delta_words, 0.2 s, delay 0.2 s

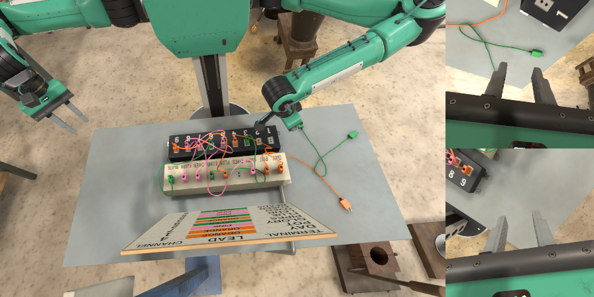R -475 493 340, 20 97 -16, -66 1 -76, 38. L 195 619 394, 37 91 15, -38 0 93, 38. Camera 818, -6 90 44, 100 7 0

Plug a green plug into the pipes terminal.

R right 0 tipaway 0 L right 123 down 10 away 4 tipaway 7 ccw 5 tipright 15
